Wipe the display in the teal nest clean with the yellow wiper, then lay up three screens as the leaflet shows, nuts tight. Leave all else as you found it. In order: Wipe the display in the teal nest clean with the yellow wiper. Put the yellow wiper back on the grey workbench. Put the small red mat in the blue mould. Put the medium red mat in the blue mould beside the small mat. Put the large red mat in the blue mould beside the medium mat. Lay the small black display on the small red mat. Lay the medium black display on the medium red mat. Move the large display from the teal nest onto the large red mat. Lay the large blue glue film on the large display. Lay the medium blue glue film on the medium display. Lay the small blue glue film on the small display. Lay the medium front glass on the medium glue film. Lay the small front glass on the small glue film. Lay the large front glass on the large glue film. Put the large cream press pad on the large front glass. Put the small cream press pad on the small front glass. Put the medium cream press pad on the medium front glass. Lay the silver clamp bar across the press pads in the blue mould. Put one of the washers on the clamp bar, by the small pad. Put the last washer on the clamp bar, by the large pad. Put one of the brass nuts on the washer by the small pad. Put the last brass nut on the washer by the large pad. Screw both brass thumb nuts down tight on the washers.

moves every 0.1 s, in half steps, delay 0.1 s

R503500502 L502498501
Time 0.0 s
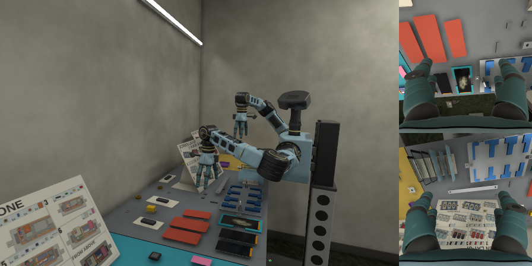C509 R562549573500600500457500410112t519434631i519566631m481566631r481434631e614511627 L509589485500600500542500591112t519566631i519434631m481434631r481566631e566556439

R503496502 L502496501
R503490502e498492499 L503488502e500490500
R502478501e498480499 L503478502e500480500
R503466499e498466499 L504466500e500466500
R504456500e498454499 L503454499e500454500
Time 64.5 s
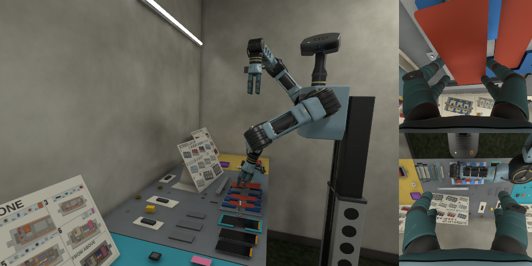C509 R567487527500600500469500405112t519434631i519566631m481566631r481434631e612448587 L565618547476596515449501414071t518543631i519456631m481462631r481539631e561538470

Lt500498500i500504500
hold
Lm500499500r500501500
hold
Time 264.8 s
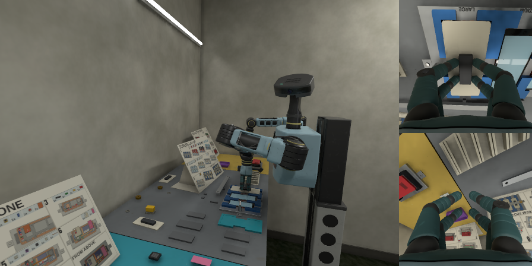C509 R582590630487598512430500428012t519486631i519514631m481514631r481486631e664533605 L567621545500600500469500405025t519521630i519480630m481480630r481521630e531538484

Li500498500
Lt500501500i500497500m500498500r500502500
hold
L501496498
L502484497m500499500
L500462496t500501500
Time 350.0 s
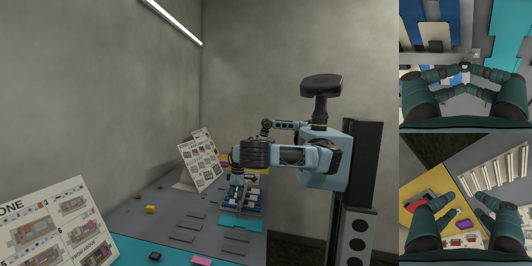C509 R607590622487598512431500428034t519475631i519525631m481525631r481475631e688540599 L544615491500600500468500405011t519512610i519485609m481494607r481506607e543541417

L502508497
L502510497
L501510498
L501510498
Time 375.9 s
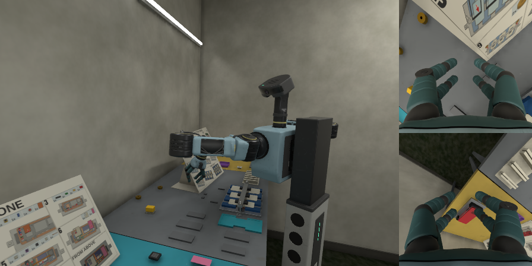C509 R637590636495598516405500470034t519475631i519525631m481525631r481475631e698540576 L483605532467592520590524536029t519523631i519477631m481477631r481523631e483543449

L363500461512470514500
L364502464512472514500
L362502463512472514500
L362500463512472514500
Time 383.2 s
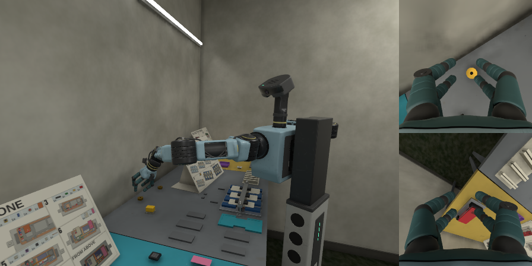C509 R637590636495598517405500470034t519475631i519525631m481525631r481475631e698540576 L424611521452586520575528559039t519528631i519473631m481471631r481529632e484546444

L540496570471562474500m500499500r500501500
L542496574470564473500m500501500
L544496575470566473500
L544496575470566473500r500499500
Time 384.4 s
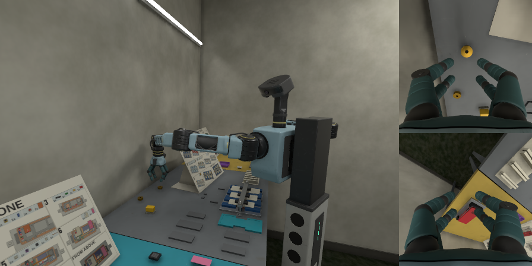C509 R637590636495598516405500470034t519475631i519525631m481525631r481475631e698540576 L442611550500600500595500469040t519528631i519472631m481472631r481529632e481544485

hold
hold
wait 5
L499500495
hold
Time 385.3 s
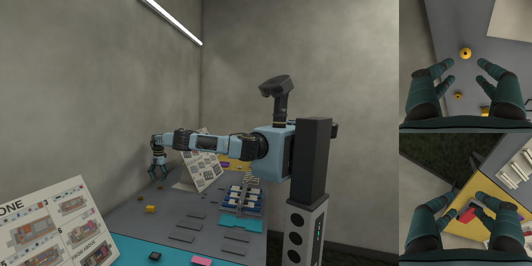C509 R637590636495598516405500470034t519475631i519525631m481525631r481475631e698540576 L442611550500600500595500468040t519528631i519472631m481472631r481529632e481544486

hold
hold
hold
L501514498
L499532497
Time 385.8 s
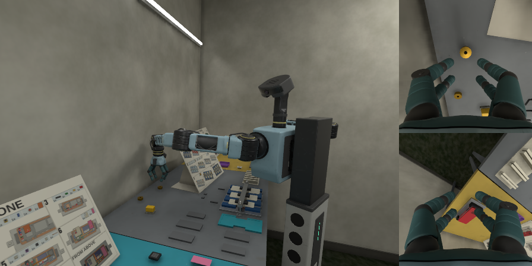C509 R637590636495598516405500470034t519475631i519525631m481525631r481475631e698540576 L442611550500600500595500468040t519528631i519472631m481472631r481529632e481544485

L499558497
L499574497
L500572496
L502556497
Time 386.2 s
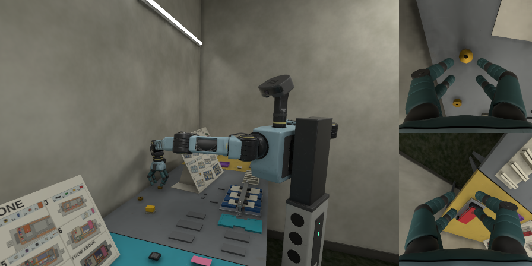C509 R637590636495598516405500470034t519475631i519525631m481525631r481475631e698540576 L441623550500600500595500468040t519528631i519472631m481472631r481529632e482549487

L502532497
L501514498
hold
hold
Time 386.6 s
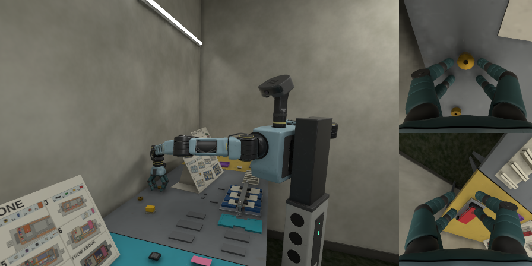C509 R637590636495598516405500470034t519475631i519525631m481525631r481475631e698540576 L441626550500600500595500468040t519528631i519472631m481472631r481529632e482551488

hold
Lt500493500i500506500m500507500r500493500
Lt500487500i500512500m500513500r500487500
Lt500496499i500504499m500504499r500496499
Lt500495498i500508498m500508498r500491498
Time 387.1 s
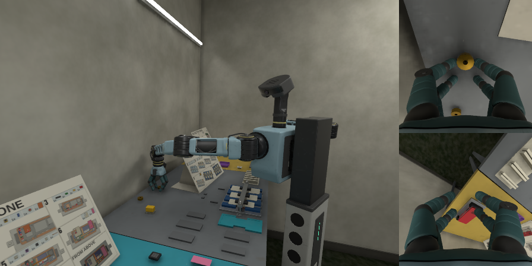C509 R637590636495598516405500470034t519475631i519525631m481525631r481475631e698540576 L441626550500600500595500468026t519520632i519478631m481480631r481520631e482551488

Lt500492497i500514496m500512496r500487496
Lt500488496i500518494m500516494r500483494
L501496498r500488495
L501482498m500507497
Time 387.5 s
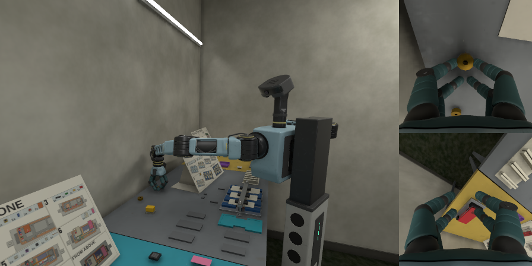C509 R637590636495598516405500470034t519475631i519525631m481525631r481475631e698540576 L441626550500600500595500468023t519519630i519480631m481493626r481506626e482551488

L501466498t500489497r500497499e498478499
L501440498i500517494m500503499
L502424497
L502426497
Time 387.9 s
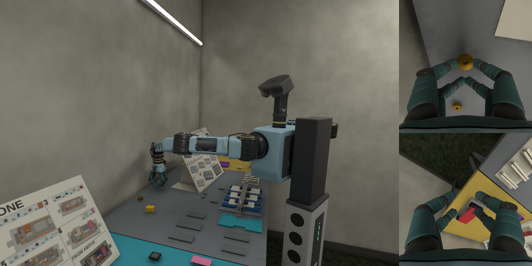C509 R637590636495598516405500470034t519475631i519525631m481525631r481475631e698540576 L441618550500600501595500468023t519519631i519480631m481493626r481506627e482547486

L502442497
L501464498
hold
hold
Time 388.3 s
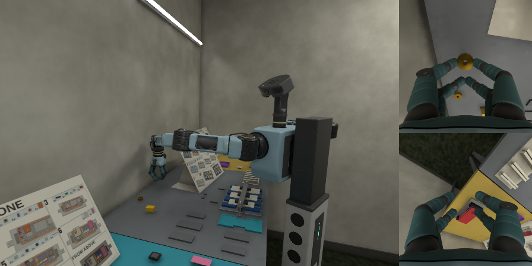C509 R637590636495598516405500470034t519475631i519525631m481525631r481475631e698540576 L441611550500600500595500468023t519519631i519480631m481493626r481506627e481544485

hold
hold
B498499502
B491498507
B481495515
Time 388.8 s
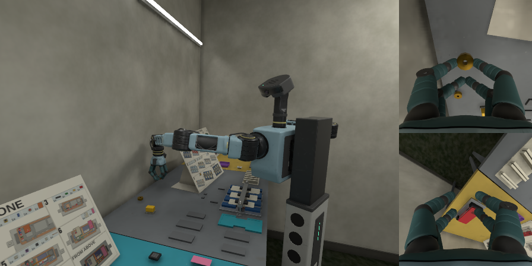C509 R637590636495599516405500470034t519475631i519525631m481525631r481475631e698540576 L441611549500600500595500469023t519519631i519480631m481493626r481506627e483544483

B470492523
B461489531
B453487537
B446485543
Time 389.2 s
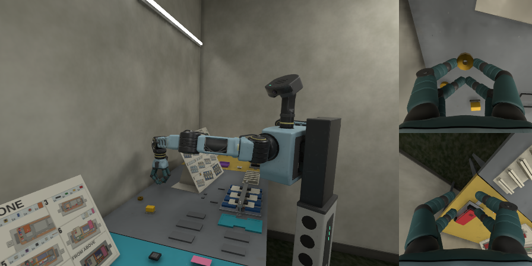C509 R639590630493598516407500463034t519475631i519525631m481525631r481475631e705540575 L450611529500600500597500476023t519519631i519480631m481493626r481506627e498544464

B441483547
B437481551
B434480553
B434480553
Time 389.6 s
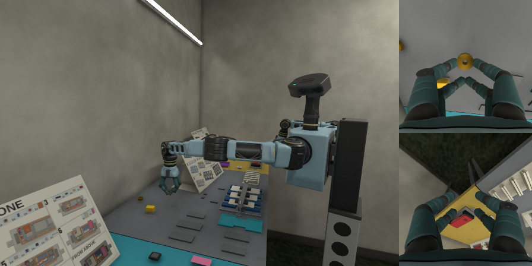C509 R643590621491598515414500450034t519475631i519525631m481525631r481475631e717540576 L471611494500600500600500490023t519519631i519480631m481493626r481506627e528544436

B435481552
B438482550
B442483547
B447485542
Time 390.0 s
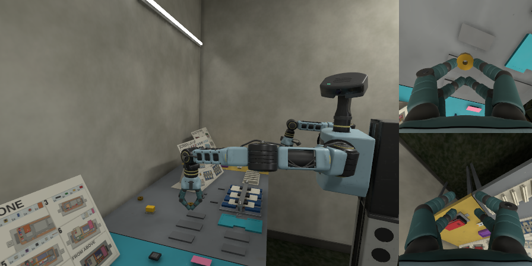C509 R649590611489598513423500436034t519475631i519525631m481525631r481475631e727540579 L501611457500600500600500507023t519519631i519480631m481493626r481506627e563544412

B454487536
B462489530
B472492523
L498502499498498499500 B482496514
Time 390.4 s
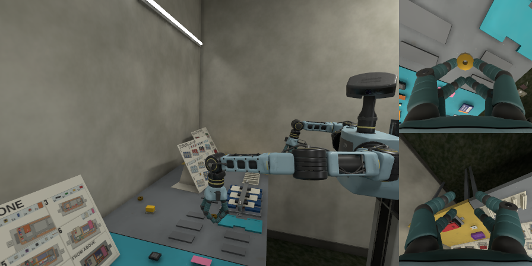C509 R654590606487598512430500429034t519475631i519525631m481525631r481475631e734540582 L521611439500600500599500516023t519519631i519480631m481493626r481506627e586544400

L497502498 B492499506
B498508501
B501523500
B501539500
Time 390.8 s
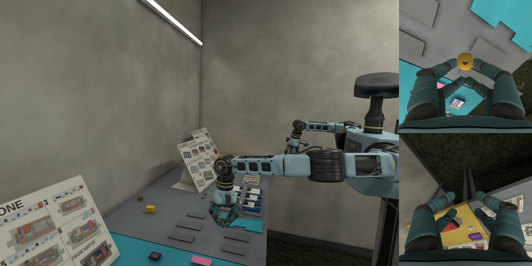C509 R653591603487599511430499428034t519475631i519525631m481525631r481475631e734540578 L521611434500600499598500518023t519519631i519480631m481493626r481506627e587544396

B500548500
B499548500
B500540501
B500526500
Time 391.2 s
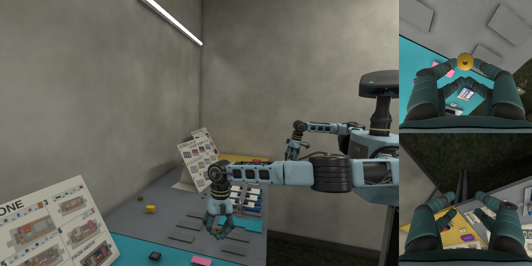C509 R647589583488598513430500428034t519475631i519525631m481525631r481475631e728540560 L515612414500600500598500518023t519519631i519480631m481493626r481506627e581544377

B501509501
B504498508
B510494518
B516492529
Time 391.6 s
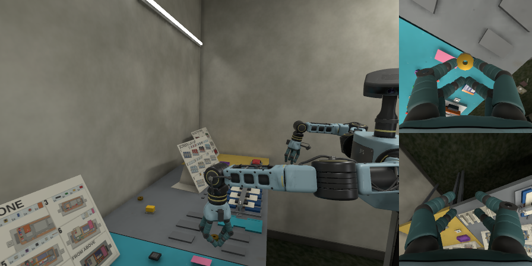C509 R643590582487598512431499427034t519475631i519525631m481525631r481475631e723540560 L514611411500600499598500520023t519519631i519480631m481493626r481506627e580544374

B521490540
B526489549
B531487557
B535485564
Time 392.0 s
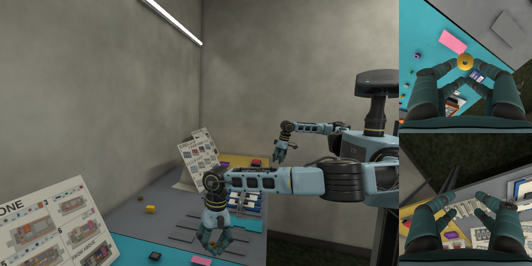C509 R617590582486598510441500419034t519475631i519525631m481525631r481475631e697540572 L511611396500600500595500532023t519519631i519480631m481493626r481506627e582544368

B538484571
B541484576
B543483579
B544482581
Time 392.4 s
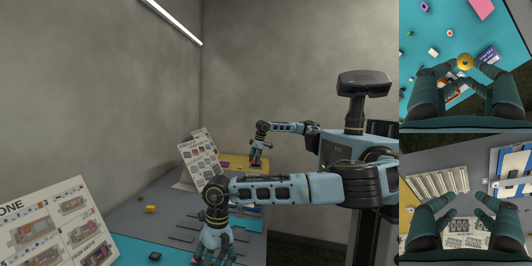C509 R575590577484599507460500408034t519475631i519525631m481525631r481475631e654540584 L511611372500600500586500551023t519519631i519480631m481493626r481506627e587544359

B544482581
B543483580
B542483577
B540484573
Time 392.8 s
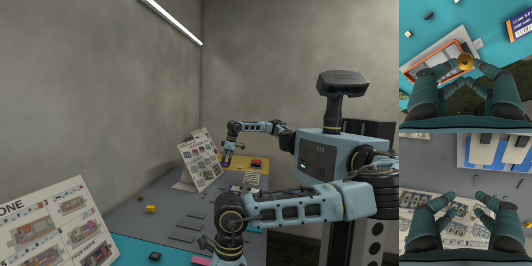C509 R530590560483599503483500402034t519475631i519525631m481525631r481475631e606540585 L517611346500600500571500570023t519519631i519480631m481493626r481506627e593544351

B536485567
B532487560
B528488552
B523490543
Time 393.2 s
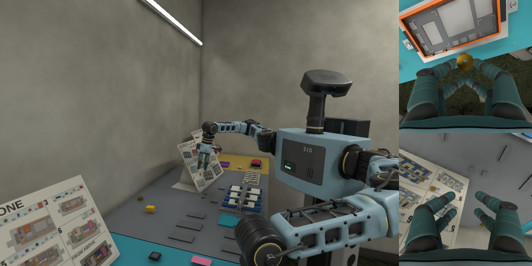C509 R498590538483599499502500400034t519475631i519525631m481525631r481475631e569540579 L526611326500600500556500583023t519519631i519480631m481493626r481506627e600544346

B517492533
B512494522
B506497512
hold
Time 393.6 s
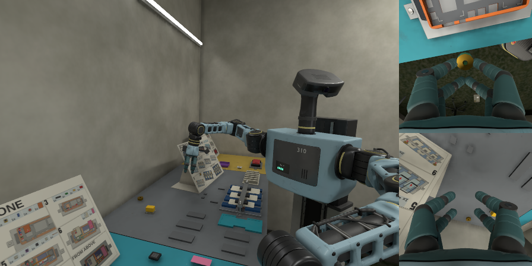C509 R485590527483599498511500401034t519475631i519525631m481525631r481475631e555540574 L531611318500600500549500587023t519519631i519480631m481493626r481506627e603544345

hold
hold
hold
R498500499500502500500t500498500i500502500m500502500r500498500
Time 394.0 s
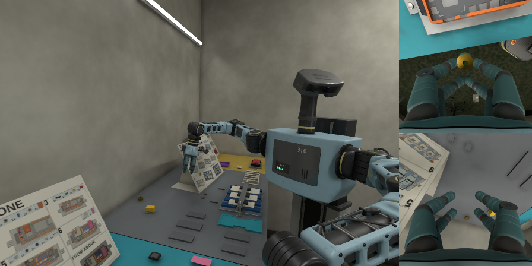C509 R485590526483598498511500401034t519475631i519525631m481525631r481475631e555540574 L532611318500600500549500587023t519519631i519480631m481493626r481506627e603544345

R492502498500508500500t500497500i500503500m500503500r500497500
R481506496498518499500i500503500
R461512491499536497500
R442518484499552495500
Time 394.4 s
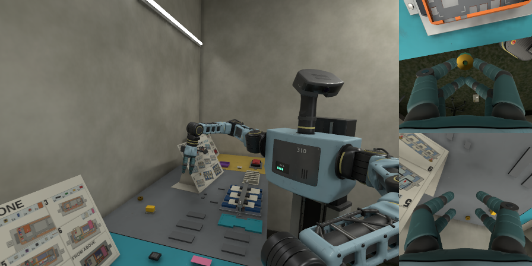C509 R482591526483599499502499400039t519472631i519527631m481527631r481472631e551540573 L532611318500600500549500587023t519519631i519480631m481493626r481506627e602544345

R424524479499564495500
R415526478499572495500
R414528477498576496500
R414528477498578496500
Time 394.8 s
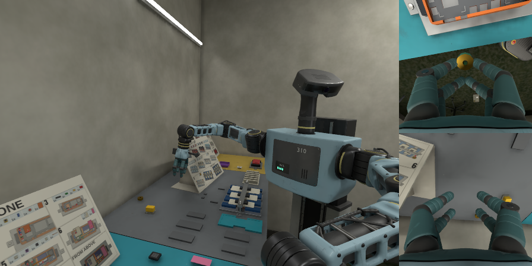C509 R471595523488599503470499404040t519472631i519528631m481528631r481472631e536543568 L532611317500600500549500587023t519519631i519480631m481493626r481506627e603544345

R414528477498578496500
R414528480498576496500
R416528481498576496500
R420528483497576498500
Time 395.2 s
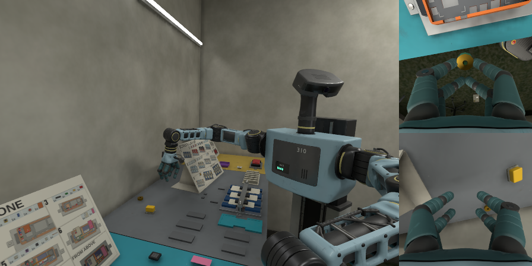C509 R455600519494600506429500429040t519472631i519528631m481528631r481472631e522549558 L532611317500600500549500587023t519519631i519480631m481493626r481506627e603544345

R423526485496578500500
R428526488496578500500
R430524489495578501500e447514432
R432524490495578501500
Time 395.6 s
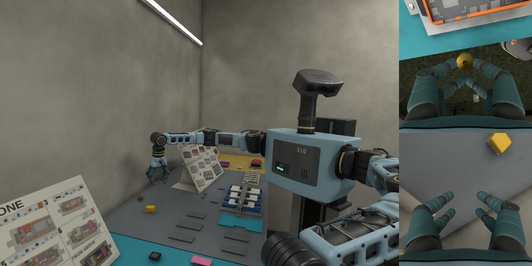C509 R444604517498600505408500460040t519472631i519528631m481528631r481472631e513553547 L532611317500600500549500587023t519519631i519480631m481493626r481506627e603544345

R431524492495576501500
R432524493495576501500
R438522491495570501500
R445518491496560502500
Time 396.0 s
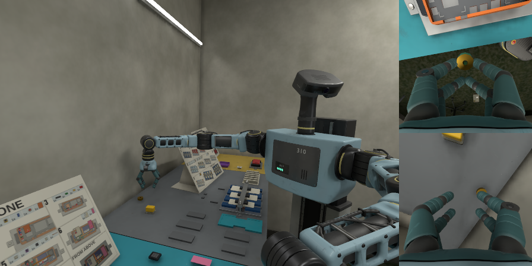C509 R431609515501600501400501507040t519472631i519528631m481528631r481472631e505554534 L532611317500600500548500587023t519519631i519480631m481493626r481506627e603544344

R459514494498546503500
R474508496499532502500
R487504499
hold
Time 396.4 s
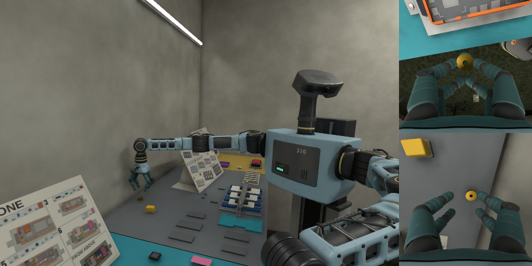C509 R426611514501600500404501527040t519472631i519528631m481528631r481472631e502554522 L532611317500600500549500587023t519519631i519480631m481493626r481506627e603544344

R500498500
R502496501501502503500
hold
R504498500
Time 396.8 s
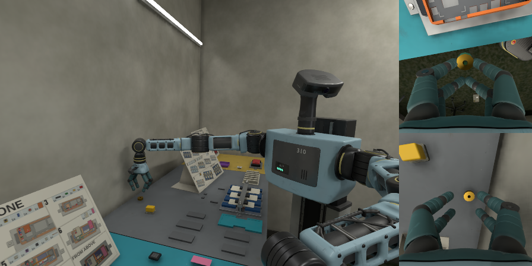C509 R425611515500600500404500529040t519472631i519528631m481528631r481472631e502554522 L532611317500600500549500587023t519519631i519480631m481493626r481506627e603544344

hold
hold
hold
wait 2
R506498501500506500500
